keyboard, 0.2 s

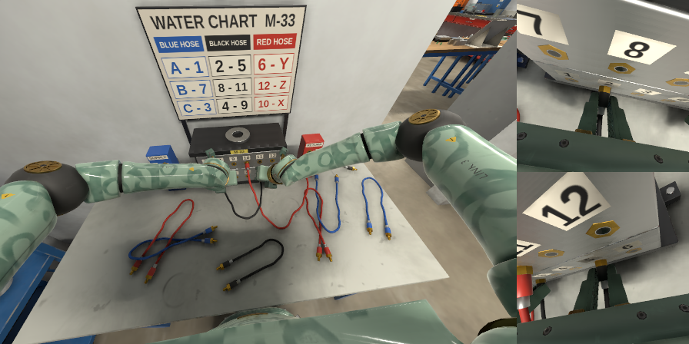R 9 526 440, -39 77 51, 92 39 11, 14. L -135 525 419, -7 84 55, 99 0 12, 14. Base. Camera 581, 0 74 67, 100 0 0

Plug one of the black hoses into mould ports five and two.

R> d1 s3 x14 L> s3 x14
